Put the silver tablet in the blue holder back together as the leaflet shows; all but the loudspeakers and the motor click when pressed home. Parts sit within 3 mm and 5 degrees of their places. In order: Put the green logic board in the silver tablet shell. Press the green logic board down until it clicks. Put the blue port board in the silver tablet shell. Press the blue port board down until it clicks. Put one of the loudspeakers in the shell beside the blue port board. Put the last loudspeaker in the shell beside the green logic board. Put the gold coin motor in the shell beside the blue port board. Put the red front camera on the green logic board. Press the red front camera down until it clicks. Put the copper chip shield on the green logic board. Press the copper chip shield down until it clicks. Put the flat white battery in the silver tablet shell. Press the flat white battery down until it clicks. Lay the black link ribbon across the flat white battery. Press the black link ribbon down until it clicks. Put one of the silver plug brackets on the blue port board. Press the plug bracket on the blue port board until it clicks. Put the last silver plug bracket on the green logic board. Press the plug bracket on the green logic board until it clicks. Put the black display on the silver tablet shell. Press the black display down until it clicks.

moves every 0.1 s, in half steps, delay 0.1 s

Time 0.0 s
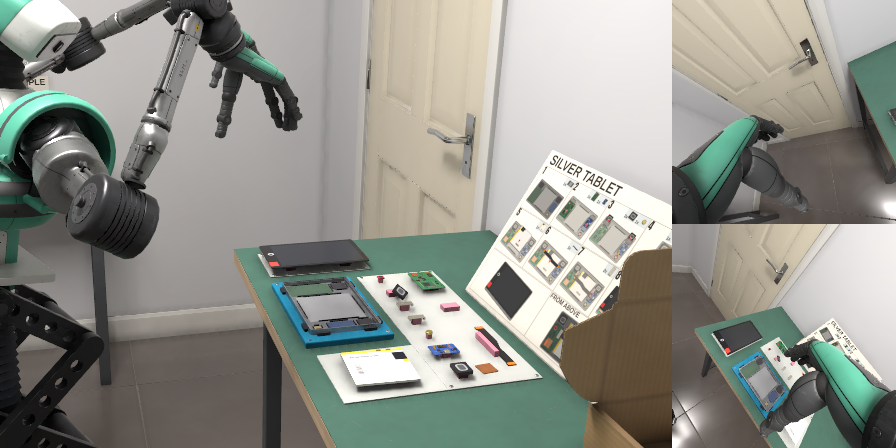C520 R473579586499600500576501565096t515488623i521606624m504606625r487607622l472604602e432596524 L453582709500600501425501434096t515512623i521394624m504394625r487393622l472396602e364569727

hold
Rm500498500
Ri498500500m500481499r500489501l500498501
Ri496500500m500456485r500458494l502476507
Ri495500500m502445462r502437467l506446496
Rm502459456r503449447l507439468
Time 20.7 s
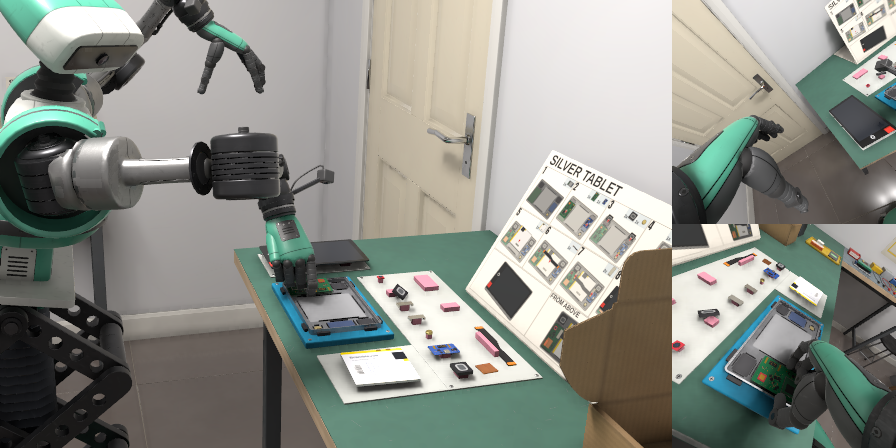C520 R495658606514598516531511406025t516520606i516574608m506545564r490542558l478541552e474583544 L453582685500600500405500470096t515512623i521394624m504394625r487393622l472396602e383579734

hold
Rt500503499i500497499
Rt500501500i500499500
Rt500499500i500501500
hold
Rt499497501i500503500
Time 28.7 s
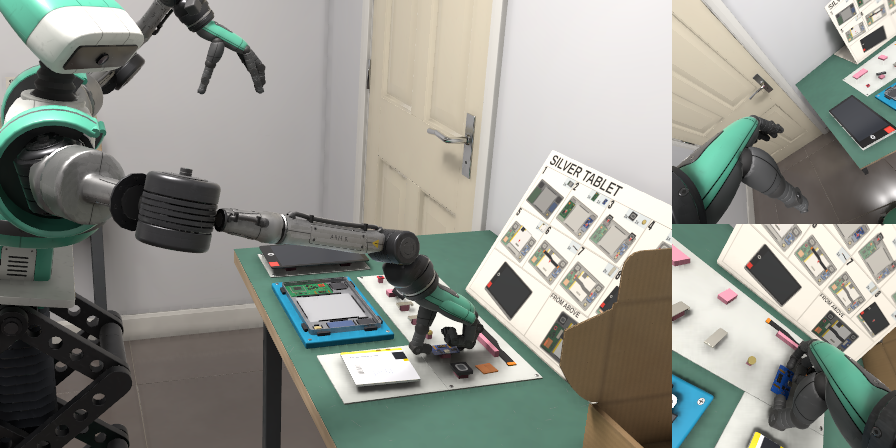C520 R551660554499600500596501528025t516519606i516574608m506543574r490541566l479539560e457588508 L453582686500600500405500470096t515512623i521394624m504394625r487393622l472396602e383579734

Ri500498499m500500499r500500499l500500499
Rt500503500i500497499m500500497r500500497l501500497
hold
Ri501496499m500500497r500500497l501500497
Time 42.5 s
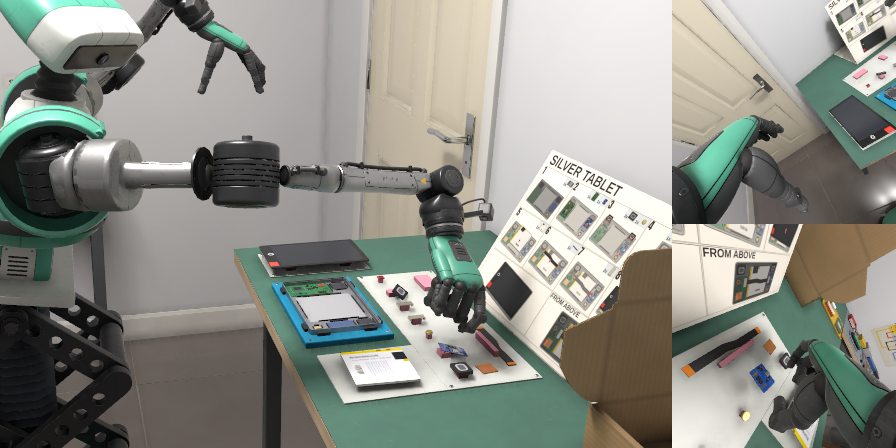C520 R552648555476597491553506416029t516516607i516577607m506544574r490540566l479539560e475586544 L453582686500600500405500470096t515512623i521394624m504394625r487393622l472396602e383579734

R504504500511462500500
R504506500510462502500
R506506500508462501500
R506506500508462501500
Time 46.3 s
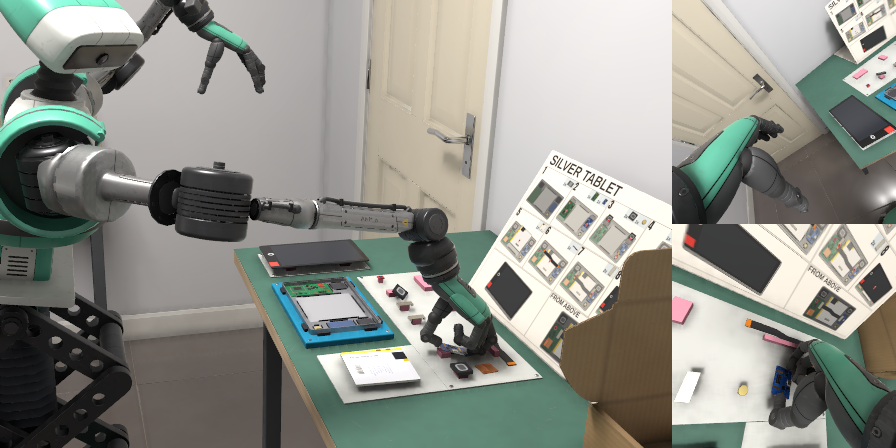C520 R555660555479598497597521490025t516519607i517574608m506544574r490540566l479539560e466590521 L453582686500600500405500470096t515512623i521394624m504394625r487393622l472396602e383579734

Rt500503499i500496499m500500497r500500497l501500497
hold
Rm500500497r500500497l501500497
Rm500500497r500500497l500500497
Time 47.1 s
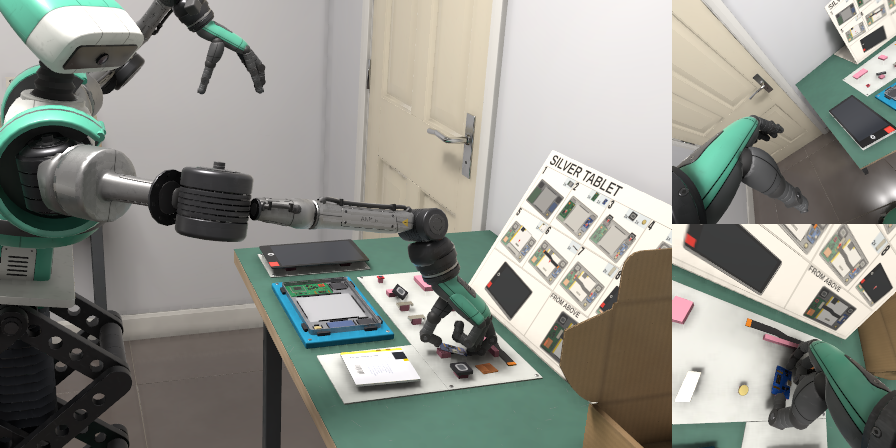C520 R554660555479598497597521490025t517519607i516574608m506544568r490540560l479539554e466590521 L453582686500600500405500470096t515512623i521394624m504394625r487393622l472396602e383579734

R500494500
R500488500t500503499i501495498m500501498l500501499
R500482500r499501499l500501499
R500478500t500503500i500497500
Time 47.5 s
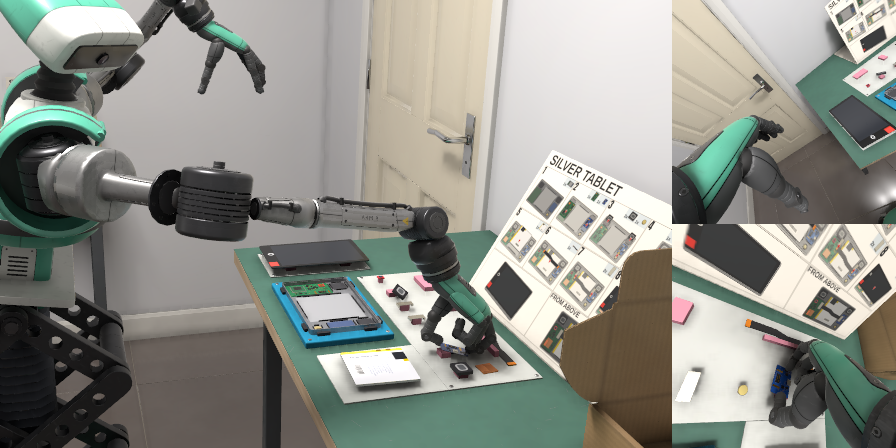C520 R554660555479598497597521490022t517521606i517571607m506544566r490541558l479540553e466589521 L453582686500600500405500470096t515512623i521394624m504394625r487393622l472396602e383579734

R500482500t500501501i500499502m500499509r500499508l501498507
Rt501503501i500497502
Rt501504501i501496501
Rt501504500i501495500
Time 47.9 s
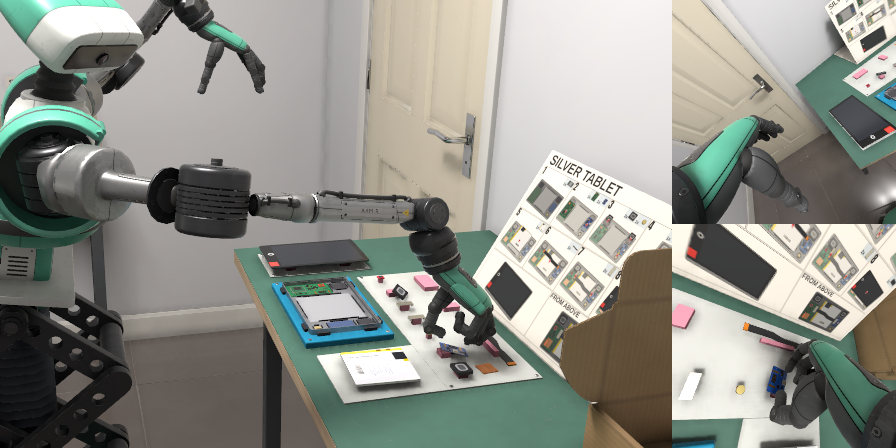C520 R555656555479598497597521490017t517524606i517568608m506543572r490540564l479539558e466588521 L453582686500600500405500470096t515512623i521394624m504394625r487393622l472396602e383579734

Rt500498500i500504500m500500501
Rt499491500i498511500
Rt498489500i498513499
hold
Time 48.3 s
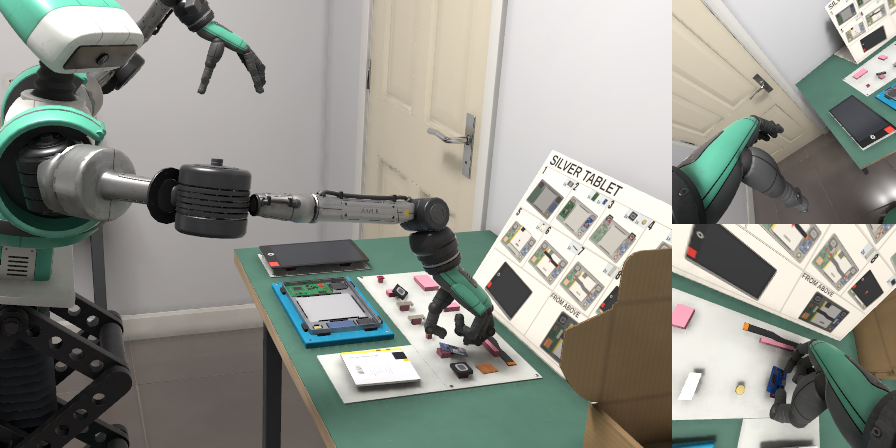C520 R555656555479598497597521490015t517525607i518567608m506543574r490540566l479539559e466588521 L453582686500600500405500470096t515512623i521394624m504394625r487393622l472396602e383579734

hold
Rt500499500i500501500
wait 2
R500490500498504499500
R500482500498510499500
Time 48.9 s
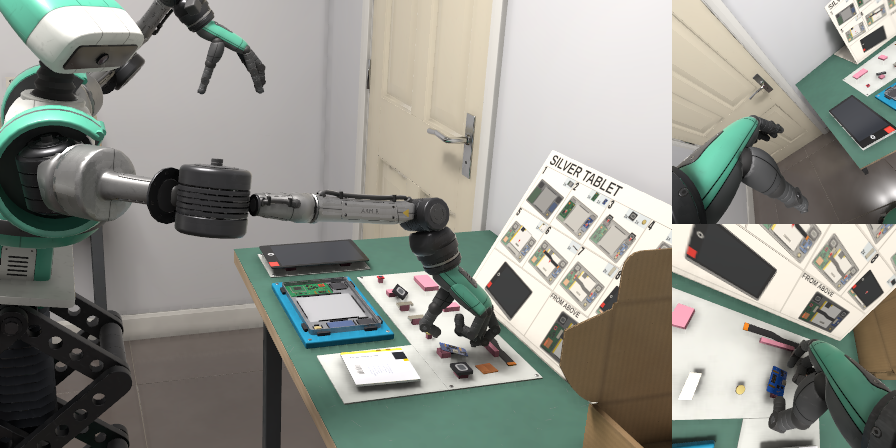C520 R555656555479598497597521490030t516516607i516578607m506543574r490540566l479539559e466589521 L453582686500600500405500470096t515512623i521394624m504394625r487393622l472396602e383579734

R502486501496514500500
R500494500496514500500
hold
R500500500498504499500
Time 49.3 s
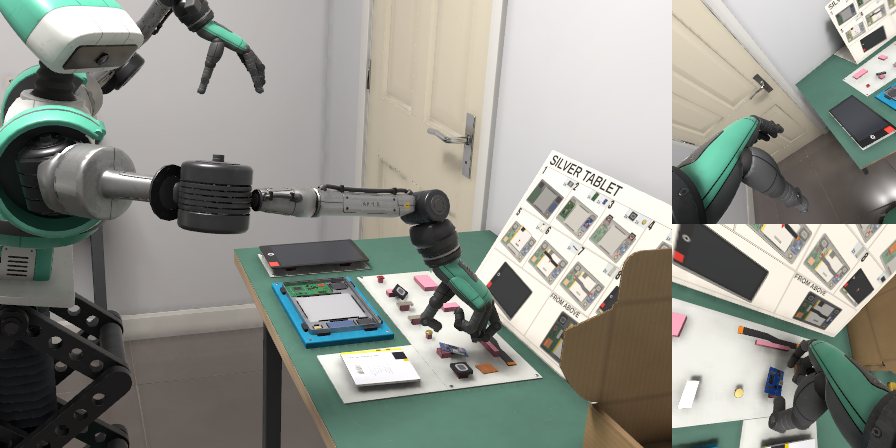C520 R555654555479598496596520481030t516516607i516578607m506543574r490540566l479539559e467587522 L453582686500600500405500470096t515512623i521394624m504394625r487393622l472396602e383579734

hold
hold
R501506498
R501514498
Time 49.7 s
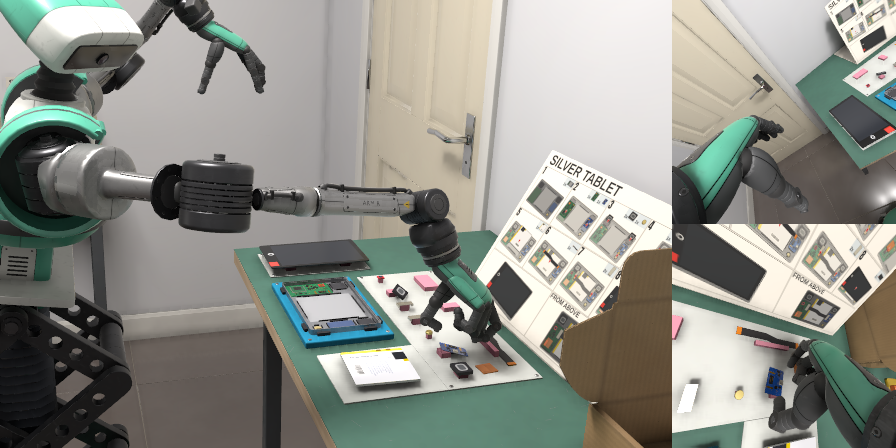C520 R555654555479598496596520480030t516516607i516578607m506543574r490540566l479539559e467587522 L453582685500600500405500470096t515512623i521394624m504394625r487393622l472396602e383579734

R498522499502500501500
R498526499
R500524500
R500516500
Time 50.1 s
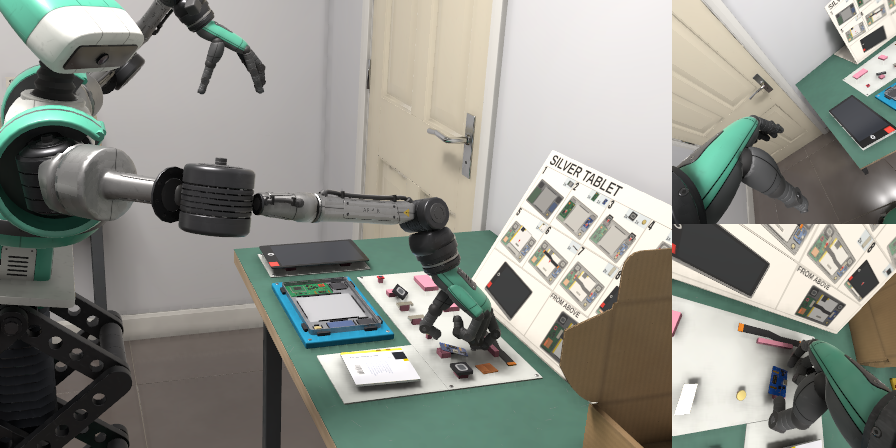C520 R555658555478598497596521480030t516516607i516578607m506543574r490540566l479539559e467589522 L453582686500600500405500470096t515512623i521394624m504394625r487393622l472396602e383579734

R500508500
hold
hold
Rt500502500i500498501
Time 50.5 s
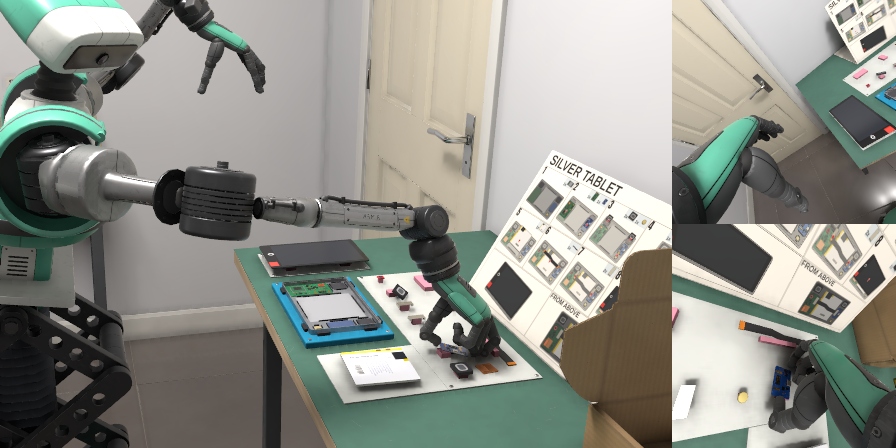C520 R555660555479598497596520480030t516516607i516578607m506543574r490540566l479539559e467590523 L453582686500600500405500470096t515512623i521394624m504394625r487393622l472396602e383579734

Rt501505500i501495501
hold
Rt501505500i501495500
Rt500498500i500497500
R497502501t500500499i500497499m500500499l500501500
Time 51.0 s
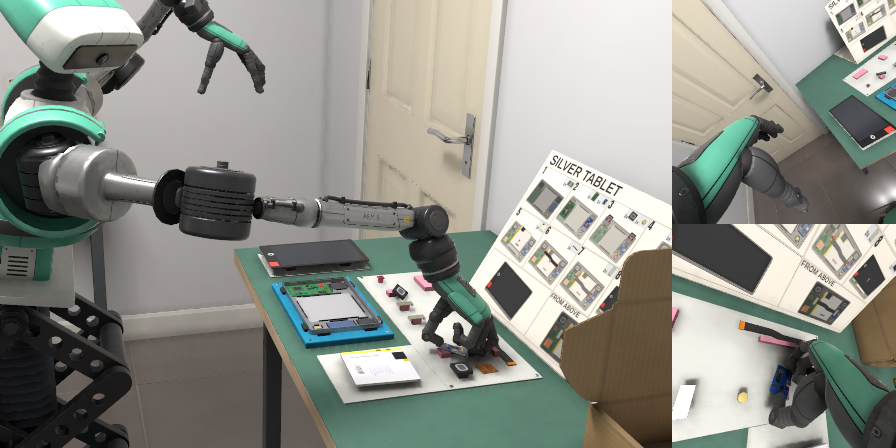C520 R555660555479598497596520480024t517520607i517574608m506543574r490540566l479539559e467590523 L453582686500600500405500470096t515512623i521394624m504394625r487393622l472396602e383579734

Rt499503498i500496498m500500497r500500497l500500498
Rt500504499
Rt500505499i501496499m500500497r500500497l501500497
Rt500504499m500500497r500500497
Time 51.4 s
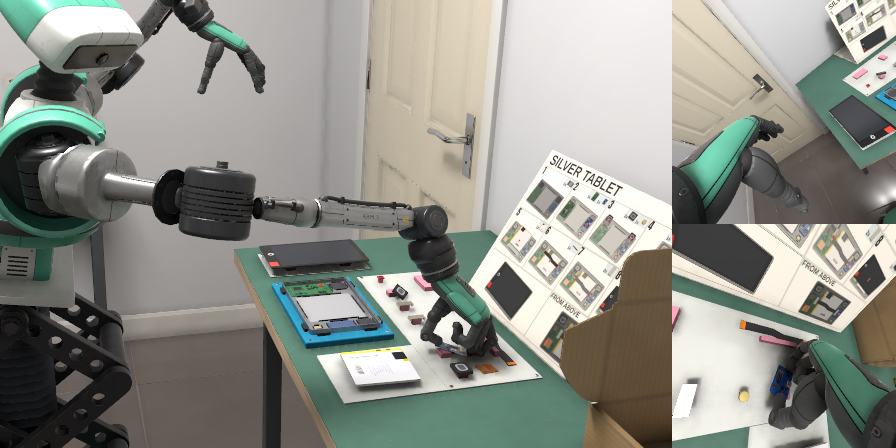C520 R555660555479598497596520480024t516519607i516573607m506543572r490540564l479539558e467590523 L453582686500600500405500470096t515512623i521394624m504394625r487393622l472396602e383579734

Rm500500497r500500497l501501497
R500500500m500500497r500500497
R500498500
R500494500m500500497r500501498l500501498
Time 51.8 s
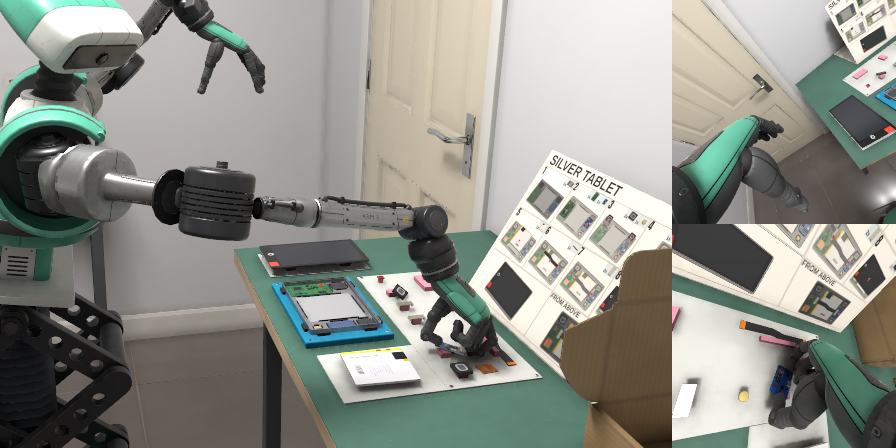C520 R555660555479598497596520480024t517520607i517573608m506543568r490540560l479540554e467590522 L453582686500600500405500470096t515512623i521394624m504394625r487393622l472396602e383579734

R500490500
R500484500
R501482498m500501499r499501499l500501499
R501480498
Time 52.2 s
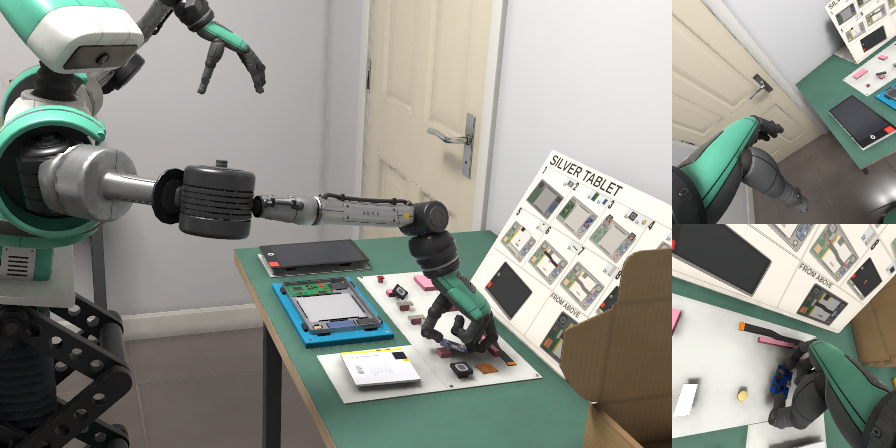C520 R555658555479598497596520480024t517520607i517573608m506544565r491541558l479541553e467589522 L453582686500600500405500470096t515512623i521394624m504394625r487393622l472396602e383579734

R500486500
hold
R500498500
hold
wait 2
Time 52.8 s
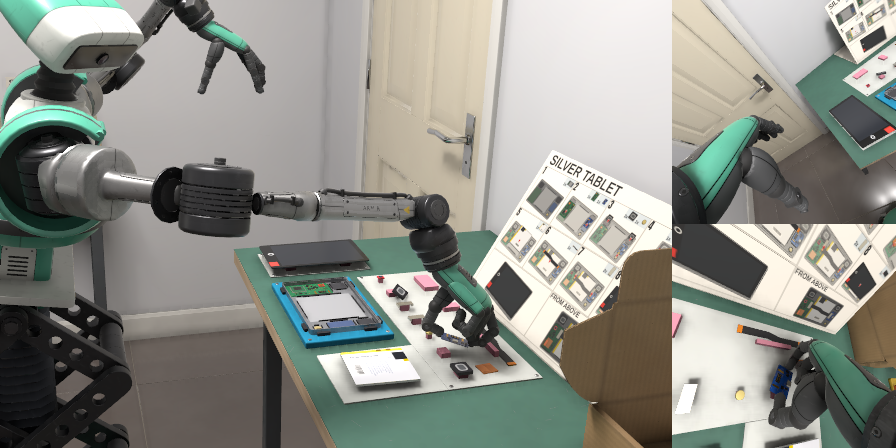C520 R555656555479598497596520480024t517520607i517573608m506544565r490541558l479541552e467589522 L453582686500600500405500470096t515512623i521394624m504394625r487393622l472396602e383579734

R496480500
R487462506500498500500
R455460516502488494500
R422474529506476490500
R398486534507468488500
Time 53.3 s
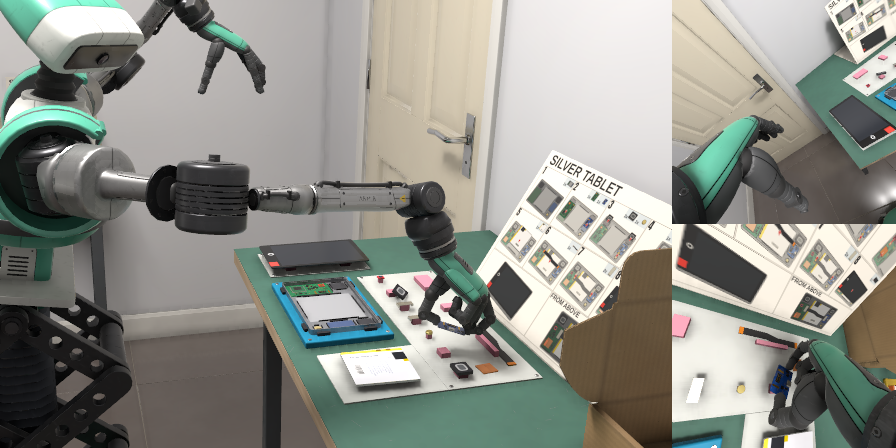C520 R551651556480598497597519483024t517520607i517573608m506544565r490541558l479541552e465587518 L453582686500600500405500470096t515512623i521394624m504394625r487393622l472396602e383579734

R390494538507466488500e437504427
R388500541507466488500e433508432
R388502541509466489500e435512442
R393508541509466489500
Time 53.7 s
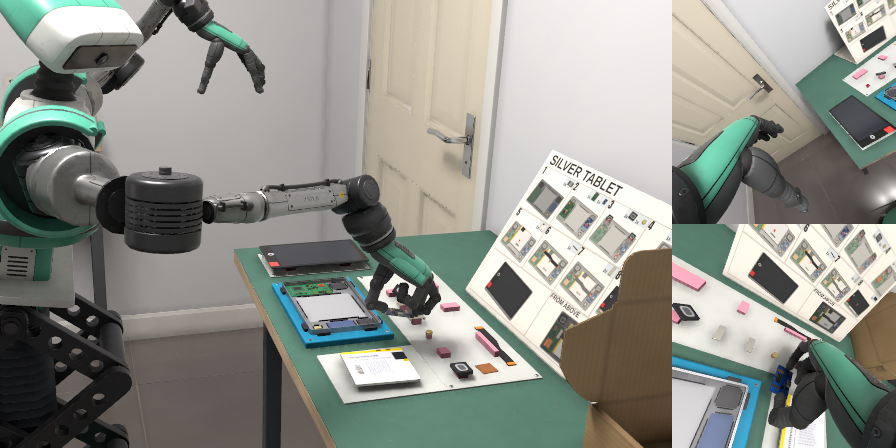C520 R531649564490600498599510506024t517520607i517573608m506544565r490541558l479541552e452587503 L453582685500600500405500470096t515512623i521394624m504394625r487393622l472396602e383579734

R401516536508468490500
R433530522505480493500
R468540511503492499500
R491530505
